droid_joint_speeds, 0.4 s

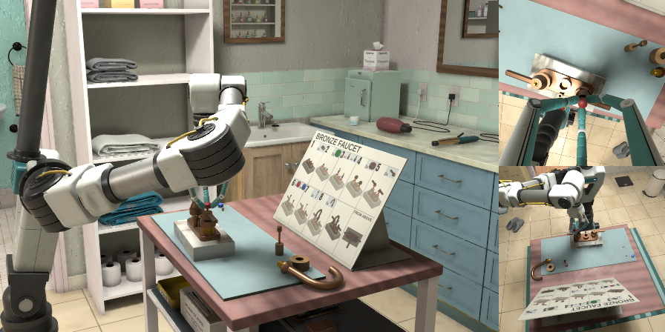R joints 128 46 -91 109 -66 101 -11, 441 -127 139, 0 0 -100, -23 -97 0, 13, tips 0 -11 199, 12 7 199, -12 7 199. Torso joints 191. Base. Camera -34 -1403 581, 41 88 -25, 91 -42 -1

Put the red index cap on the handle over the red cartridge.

[-0.03, 0.01, -0.01, 0.02, -0.03, -0.02, 0.01, 1.00, 0.000, 0.002, 0.000, -0.003, -0.002, -0.001, 0.002, -0.002, -0.002, 0.000, 0.000, 0.000, 0.000]
